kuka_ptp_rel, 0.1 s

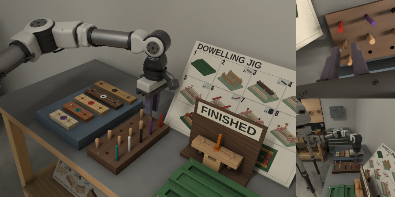R joints -12 101 86 90 78 94 18, 698 -302 52, -1 1 -100, -99 11 1, 21. Torso joints 580. Base. Camera 44 -669 571, 73 43 -54, 53 -84 5

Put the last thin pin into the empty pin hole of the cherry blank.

PTP_REL {A1 -0.04, A2 -0.36, A3 0.38, A4 0.22, A5 0.35, A6 -0.42, A7 -0.09}
